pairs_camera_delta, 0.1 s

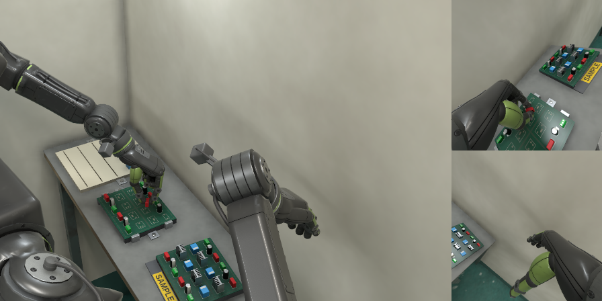R 75 149 873, -6 80 59, 73 -37 57, 96, tips 15 -12 123, 21 106 124, 4 106 125, -13 107 122, -28 104 102. L -190 119 1295, -5 91 40, -99 -1 -12, 0, tips 15 -37 124, 17 -55 125, 7 -45 63, -10 -42 56, -22 -41 51. Base. Camera 940, 6 -80 -59

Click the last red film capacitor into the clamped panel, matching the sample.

R: position x=+0 y=+0 z=+0 | L: position x=+15 y=+3 z=+0 rotation rx=+0.8 ry=-10.1 rz=-7.4 grip=+1 thumb thumb_x=+1 thumb_y=-9 thumb_z=-3 index index_x=+2 index_y=+10 index_z=-3 middle middle_x=+0 middle_y=+0 middle_z=+0 ring ring_x=+0 ring_y=+0 ring_z=+0 little little_x=+1 little_y=+0 little_z=+0 | base forward=+0 left=+0 turn_left=+0.0
